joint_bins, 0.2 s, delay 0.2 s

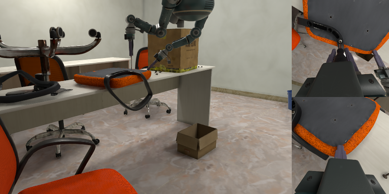R joints 6 -12 -43 56 1 -24 -8, 305 131 832, 46 53 -71, 76 -65 0, 0. L joints 26 -13 55 113 -31 -115 -25, 239 350 963, 0 0 -100, 64 -77 0, 30. Torso joints 705. Camera -1031 1351 1075, 72 -64 -25, -67 -74 -1

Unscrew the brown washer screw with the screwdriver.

128 128 128 128 128 128 128 0 128 129 129 127 128 128 37 1 128
